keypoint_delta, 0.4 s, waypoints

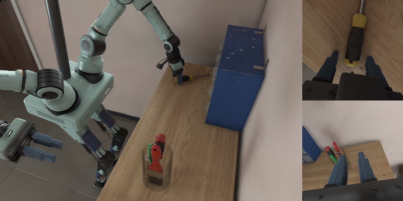R -246 469 326, 95 24 -18, -21 10 -97, 26. L 141 734 986, 21 98 6, 29 0 -96, 61. Camera 761, 0 67 74, 100 1 0

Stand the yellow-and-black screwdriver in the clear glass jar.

R500500500 L501509500499500500500500500
